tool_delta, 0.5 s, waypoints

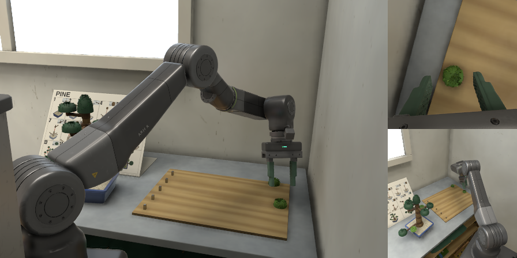R 275 467 1000, 3 95 -32, -99 -1 -11, 54. Base. Camera 555, 1 29 96, 100 -2 0

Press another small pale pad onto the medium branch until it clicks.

R481500558 B500500500
